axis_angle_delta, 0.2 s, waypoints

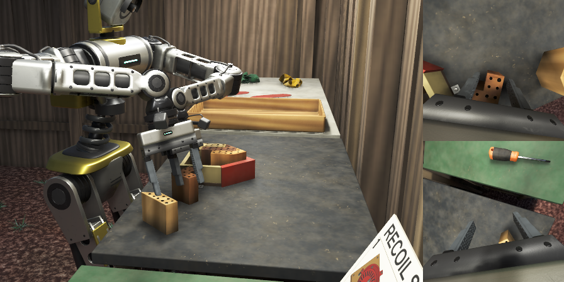R 426 -362 152, 31 -11 -95, -74 -65 -16, 83. L 340 -115 68, 27 -12 -95, -39 -92 1, 59. Base. Camera 821 -1196 505, -35 90 -27, 93 36 -1

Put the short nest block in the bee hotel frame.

right position: 0.0 0.0 0.0; rotation: 0.58 -0.23 -0.78 0.9
left position: -0.1 0.0 0.1; rotation: 0.93 0.37 -0.06 0.8; gripper: 1.9
base: 0.0 0.0 -0.1
